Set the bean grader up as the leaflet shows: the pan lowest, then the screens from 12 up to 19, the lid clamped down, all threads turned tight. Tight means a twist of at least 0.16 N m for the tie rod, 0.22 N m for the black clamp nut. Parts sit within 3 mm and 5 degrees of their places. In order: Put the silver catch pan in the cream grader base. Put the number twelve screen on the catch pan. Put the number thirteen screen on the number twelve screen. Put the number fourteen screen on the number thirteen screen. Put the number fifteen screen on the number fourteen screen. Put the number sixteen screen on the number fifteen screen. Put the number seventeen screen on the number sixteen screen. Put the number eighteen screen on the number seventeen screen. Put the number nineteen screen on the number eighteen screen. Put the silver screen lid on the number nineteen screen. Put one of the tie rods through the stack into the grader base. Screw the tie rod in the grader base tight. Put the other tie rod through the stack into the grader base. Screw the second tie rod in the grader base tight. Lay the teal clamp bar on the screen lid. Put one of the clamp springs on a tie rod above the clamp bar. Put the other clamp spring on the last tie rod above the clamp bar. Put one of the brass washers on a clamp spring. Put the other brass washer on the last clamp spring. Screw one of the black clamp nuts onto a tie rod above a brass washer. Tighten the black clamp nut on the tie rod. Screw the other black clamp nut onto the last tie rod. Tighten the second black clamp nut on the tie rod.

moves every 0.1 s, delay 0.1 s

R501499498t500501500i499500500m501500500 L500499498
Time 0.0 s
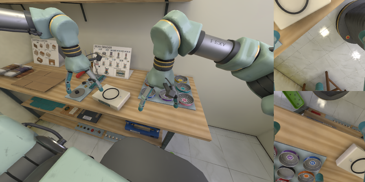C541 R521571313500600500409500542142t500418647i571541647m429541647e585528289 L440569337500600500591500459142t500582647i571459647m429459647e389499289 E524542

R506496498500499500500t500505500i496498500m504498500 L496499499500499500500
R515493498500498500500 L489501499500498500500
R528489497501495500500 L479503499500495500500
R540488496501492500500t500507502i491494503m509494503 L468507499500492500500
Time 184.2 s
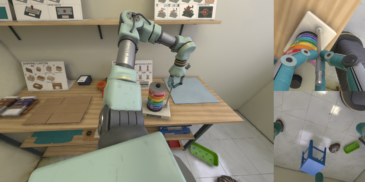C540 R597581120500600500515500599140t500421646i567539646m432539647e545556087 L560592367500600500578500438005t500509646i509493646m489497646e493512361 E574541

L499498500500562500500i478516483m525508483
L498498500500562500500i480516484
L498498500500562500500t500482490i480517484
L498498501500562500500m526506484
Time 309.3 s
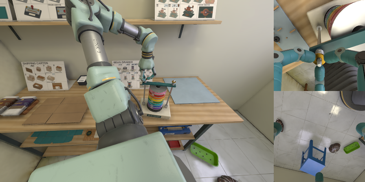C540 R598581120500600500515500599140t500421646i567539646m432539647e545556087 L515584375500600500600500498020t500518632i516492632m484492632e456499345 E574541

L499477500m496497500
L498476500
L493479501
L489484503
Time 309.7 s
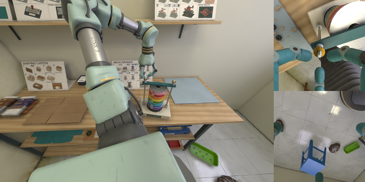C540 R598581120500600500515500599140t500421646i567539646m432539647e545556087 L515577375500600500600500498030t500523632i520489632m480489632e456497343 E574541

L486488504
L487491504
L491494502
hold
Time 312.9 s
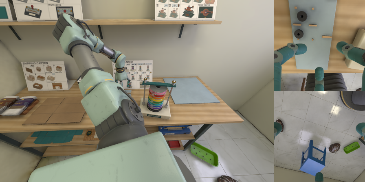C540 R598581120500600500515500599140t500421646i567539646m432539647e545555087 L469618392500600500583500556054t500539647i529484647m471483647e439516346 E574541

L467540496500486500500t500496499i492504498m508504498
L470541499500488500500t500499500i499500500m501500500
L474540501501489500500t500494499i496502499m504502499e495526508
L479536502501492501500t500498500i503499501m497499501e497525508
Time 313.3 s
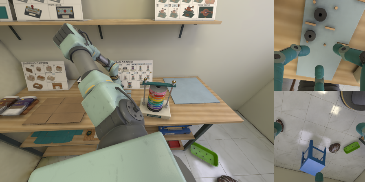C540 R598581120500600500515500599140t500421646i567539646m432539647e546555087 L459631391500600499573500568044t500535646i523486646m476486646e437522347 E574541

L485530502500494501500i500501500m500501500
L491523502500496500500t500497499i496503498m504503498
L495517501t500500501i500499500m500500499
L498511500501499500500t500498501i503498501m497498501
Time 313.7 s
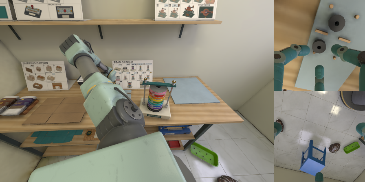C540 R598580120500600500515500599140t500421646i567539646m432539647e546555087 L453644391500600500566500575039t500531646i523487645m477487645e437531351 E574541

L499505499m496497502
Lt500499500
hold
hold
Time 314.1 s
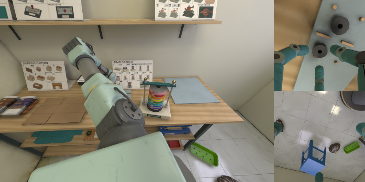C540 R598580120500600500515500599140t500421646i567539646m432539647e546555087 L452647391500600500566500575045t500530647i526485647m474485647e437532351 E574541

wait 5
L500507497
L500516496
L501520497
L500517499
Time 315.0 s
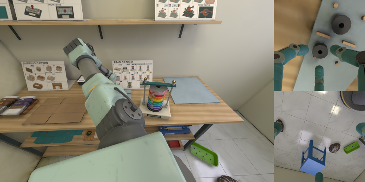C540 R598580120500600500515500599140t500421646i567539646m432539647e546555088 L453649391500600500566500575045t500531647i526485647m474485647e438534352 E574541

L500510499
hold
hold
hold
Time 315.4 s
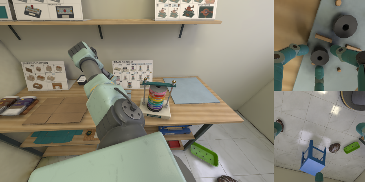C540 R598580120500600500515500599140t500421646i567539646m432539647e546555087 L453654390500600500566500575045t500531647i526485647m474485647e439537354 E574541

Lt500496500i496502500m504503500
L499499500t500495500m505503500
Lt500495500i495503500
Lt500495500i495503500m505503500
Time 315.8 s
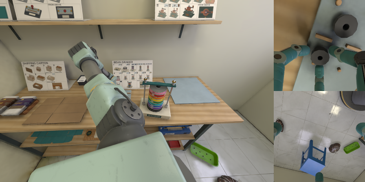C540 R598580120500600500515500599140t500421646i567539646m432539647e546555087 L453654391500600500566500575037t500527647i523486647m477487647e439537354 E574541

Lt500495500i495503500
Lt500496499i496503498m505503498
Lt500492497i490506495m511506495
Lt500488495i485509492m516509492
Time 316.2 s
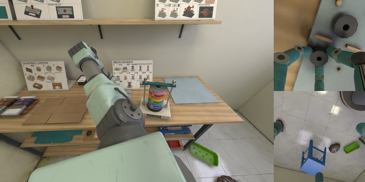C540 R598580120500600500515500599140t500421646i567539646m432539647e546555087 L453654391500600500566500575028t500522646i519489646m481489646e439537354 E574541

L499498499t500489495i486508493m514508493
L499492499t500489495i485508493m515508493
L500484500m514508493
L501477499500499500500
